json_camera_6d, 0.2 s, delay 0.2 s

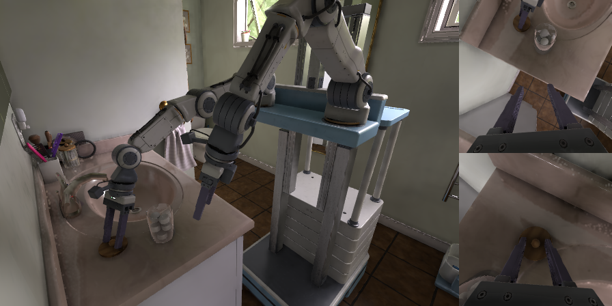R -333 249 636, -18 98 3, -89 -18 42, 39. L -63 128 537, -29 83 47, 29 -38 88, 50. Camera 1382, 0 -92 -40
{"right": {"position": [-0.333, 0.249, 0.636], "rotation": [-0.420, -0.047, -0.907, -0.890, -0.177, 0.421], "gripper": 0.039}, "left": {"position": [-0.063, 0.128, 0.537], "rotation": [-0.909, -0.395, 0.133, 0.295, -0.384, 0.875], "gripper": 0.050}}

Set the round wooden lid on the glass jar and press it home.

{"right": {"position": [-0.333, 0.249, 0.636], "rotation": [-0.419, -0.048, -0.907, -0.890, -0.178, 0.420], "gripper": 0.000}, "left": {"position": [-0.063, 0.128, 0.537], "rotation": [-0.909, -0.395, 0.133, 0.295, -0.384, 0.875], "gripper": 0.050}}
